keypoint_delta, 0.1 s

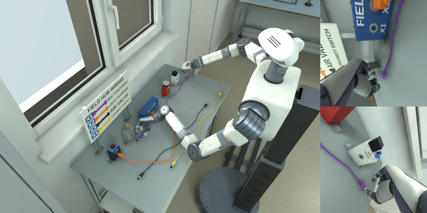R 214 1147 1472, 19 90 39, -89 0 45, 17, tips 15 25 124, 15 69 126, 7 44 75, -10 40 66, -21 39 60. L -125 1157 874, -41 64 -65, 84 0 -54, 16, tips 15 -25 124, 15 -69 126, 6 -43 74, -10 -40 66, -21 -39 60. Base. Camera 1201, 0 72 69, 100 0 0

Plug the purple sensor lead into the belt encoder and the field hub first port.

R494518504501499498510499497t500500500i500500500m500500500r500501500l500500500 L495508502505500500511499492t500500500i500500500m500500500r500500500l500500500
